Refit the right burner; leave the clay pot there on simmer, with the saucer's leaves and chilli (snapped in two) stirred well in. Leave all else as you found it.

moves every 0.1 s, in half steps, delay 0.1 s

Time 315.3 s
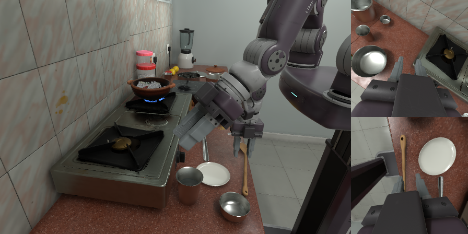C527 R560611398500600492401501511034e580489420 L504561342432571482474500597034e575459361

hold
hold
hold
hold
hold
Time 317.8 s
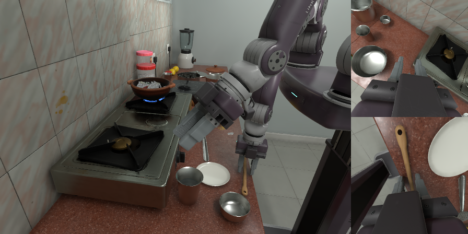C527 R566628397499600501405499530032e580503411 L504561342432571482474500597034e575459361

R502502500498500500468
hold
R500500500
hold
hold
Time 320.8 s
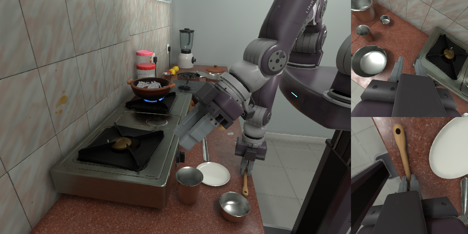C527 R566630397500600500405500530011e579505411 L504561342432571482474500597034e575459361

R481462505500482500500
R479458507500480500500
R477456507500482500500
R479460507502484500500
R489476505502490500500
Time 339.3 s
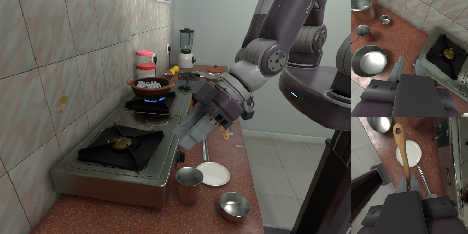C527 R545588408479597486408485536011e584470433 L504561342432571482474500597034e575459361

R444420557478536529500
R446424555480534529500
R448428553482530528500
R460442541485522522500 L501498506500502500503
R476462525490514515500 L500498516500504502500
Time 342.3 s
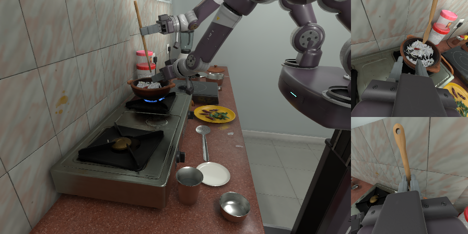C527 R464521489408519466465498594011e573473486 L483563466437543565572499570037e557484404

L494496574507514507500
L498496540
L500496512502504502500
hold
hold
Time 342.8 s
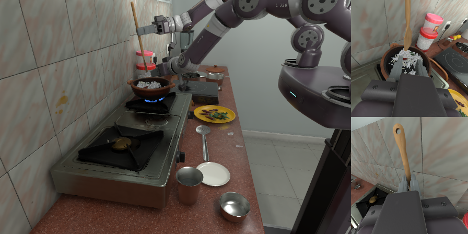C527 R461522493409518463462500592011e570477489 L480563483443538573579500562037e555493411

hold
hold
R503498496 L503496496
R503496492 L503496492
hold
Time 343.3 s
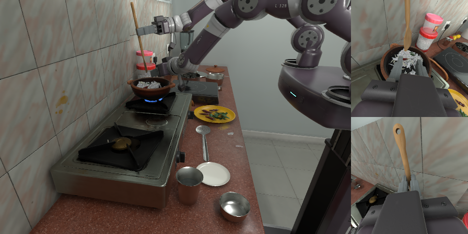C527 R461522493409518463462500592011e570477489 L480563483443537573579500561037e555493411

hold
hold
hold
hold
hold
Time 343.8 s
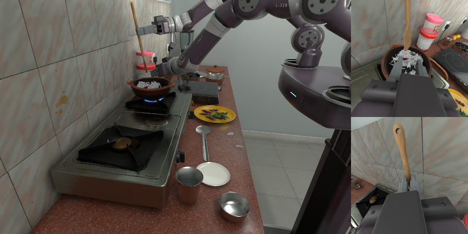C527 R461522492409518463462500592011e570477489 L480563483443537573579500561037e554493411

hold
hold
hold
hold
hold
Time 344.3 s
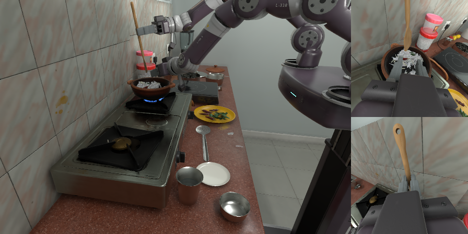C527 R461522492409518463462500592011e570477489 L480563483443537573579500561037e554493411

hold
hold
hold
hold
hold
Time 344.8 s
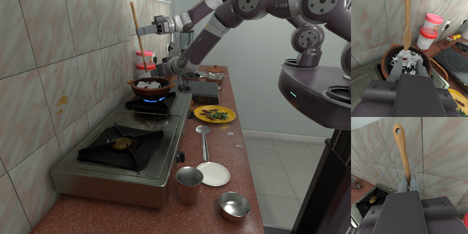C527 R461522492409518463462500592011e570477489 L480563483443537573579500561037e554493411

hold
hold
hold
hold
hold
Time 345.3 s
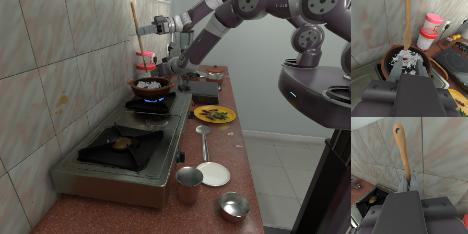C527 R461522492409518463462500592011e570477489 L480563483443537573579500561037e554493411

hold
hold
hold
hold
hold
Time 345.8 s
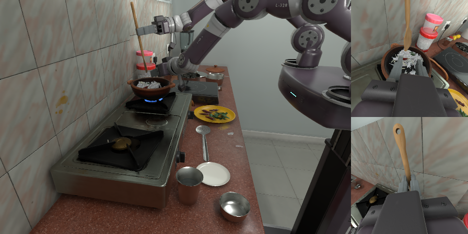C527 R461522492409518463462500592011e570477489 L480563483443537573579500561037e554493411

hold
hold
hold
hold
hold
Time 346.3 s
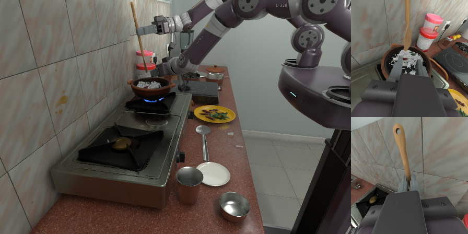C527 R461522492409518463462500592011e570477489 L480563483443537573579500561037e554493411

hold
hold
hold
hold
hold
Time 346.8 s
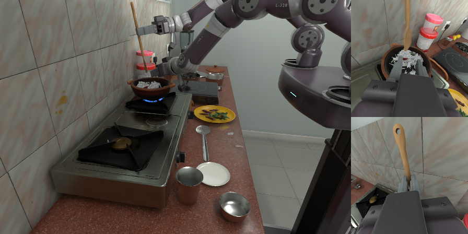C527 R461522492409518463462500592011e570477489 L480563483443537573579500561037e554493411

hold
hold
hold
hold
hold
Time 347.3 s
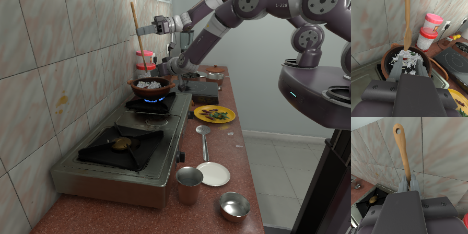C527 R461522492409518463462500592011e570477489 L480563483443537573579500561037e554493411

hold
hold
hold
hold
hold
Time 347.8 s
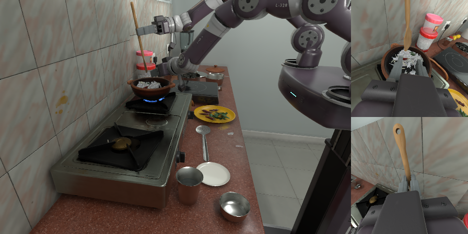C527 R461522492409518463462500592011e570477489 L480563483443537573579500561037e554493411

hold
hold
hold
L483498506500500500507
L464500515
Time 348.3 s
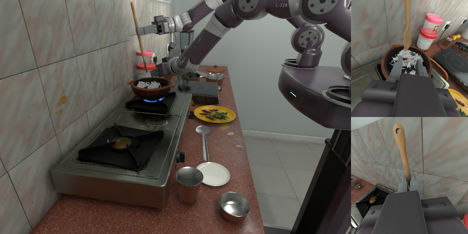C527 R461522492409518463462500592011e570477489 L480563483443537573579500561037e554493411

L461502517
L471504516
L480504515
L486506514
L490506515
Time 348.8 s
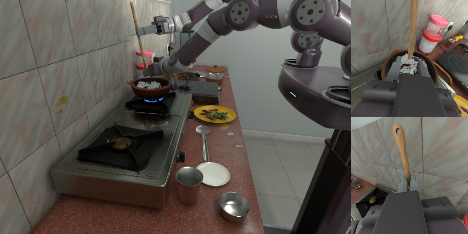C527 R460522492409518463462500592011e570477489 L471565488444538573579500561044e550501413

L490506515500498500497
L493502507500498500496
L500500500
L503496496502500502497
hold
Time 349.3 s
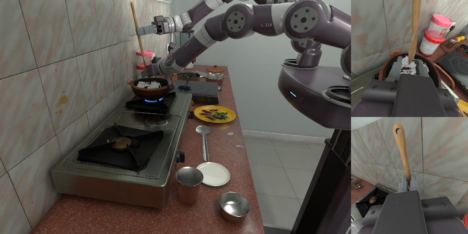C527 R460522493409518463462500592011e570477489 L469566491443538573579500562040e549505415

L503496496500500500497
hold
L502498498500500500497
hold
L505498497500500500497
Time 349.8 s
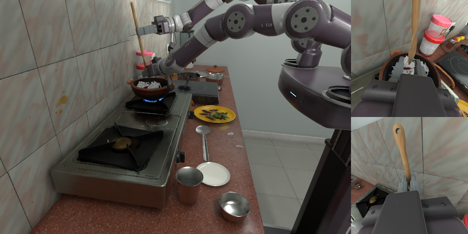C527 R461522492409518463462500592011e570477489 L469566491443538573579500561030e549505415

hold
L503496496502500500497
L502496498
L502498498500500500497
hold
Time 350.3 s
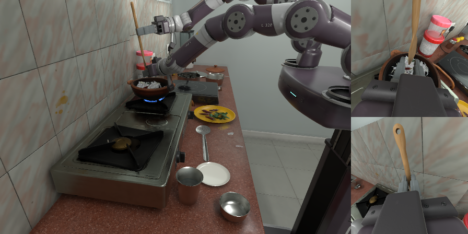C527 R461522492409518463462500592011e570477489 L469566491443537573579500561025e549505415

L503498496500500500497
hold
L505496497500500500497
hold
L503498496500500500497
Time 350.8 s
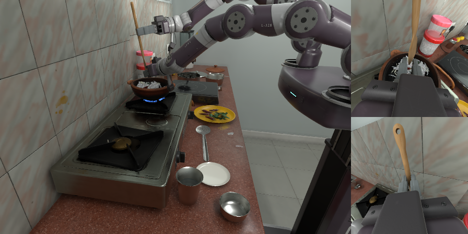C527 R461522492409518463462500592011e570477489 L469566491443538573579500561016e549505415

hold
hold
hold
hold
hold
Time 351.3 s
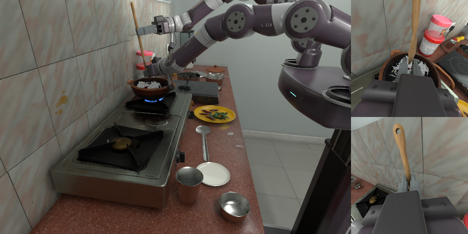C527 R461522492409518463462500592011e570477489 L469566491443538573579500561014e549505415

hold
hold
hold
hold
hold
